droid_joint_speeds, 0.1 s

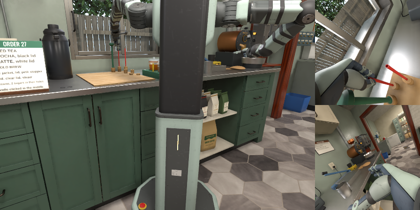R joints 80 108 49 131 -40 11 -33, 416 -377 1092, 76 63 -18, 64 -77 0, 81, tips 13 -16 101, 18 94 102, 3 95 103, -11 95 99. L joints 123 32 -8 54 -3 -29 -18, 638 519 1105, 0 0 -100, -96 -27 0, 1, tips 12 -30 105, 20 -43 106, 6 -45 106, -9 -34 55. Torso joints 839. Base. Camera -902 2 1131, 95 12 -30, 12 -99 1

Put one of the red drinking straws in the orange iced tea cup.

[0.00, 0.00, 0.00, 0.00, 0.00, 0.00, 0.00, 0.00, 0.000, 0.000, 0.000, 0.000, 0.000, 0.000, 0.000, 0.000, 0.000, 0.000, 0.000, 0.000, 0.00, 0.00, 0.00, 0.00, 0.00, 0.00, 0.00, 0.99, 0.009, -0.020, -0.006, -0.003, 0.010, -0.008, 0.000, 0.000, 0.000, -0.004, -0.001, -0.014, 0.000, 0.000, 0.000, 0.00]
